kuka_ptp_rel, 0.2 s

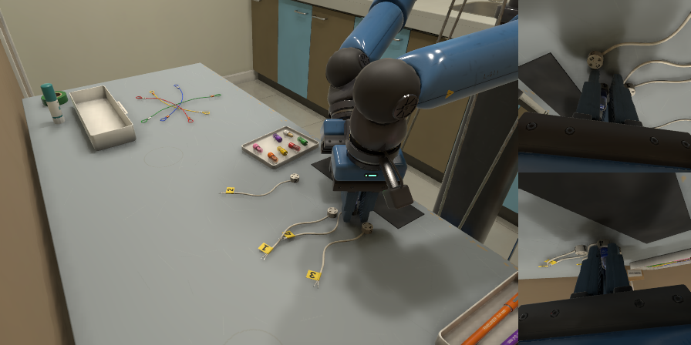R joints -26 2 76 34 -41 -49, 487 76 28, 40 60 -69, -84 55 -1, 11. L joints -10 17 66 9 -87 -114, 505 103 17, -10 -14 -99, 84 -55 0, 16. Torso joints 831. Camera 867 404 408, -43 -70 -57, -85 53 -2

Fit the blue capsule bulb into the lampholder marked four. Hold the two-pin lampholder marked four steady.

R: PTP_REL {A1 0.16, A2 0.13, A3 -0.88, A4 1.06, A5 1.00, A6 -1.21}
R: GRIP(7.4)
L: PTP_REL {A1 0.01, A2 0.09, A3 -0.17, A4 0.00, A5 0.05, A6 -0.02}
L: GRIP(12.3)
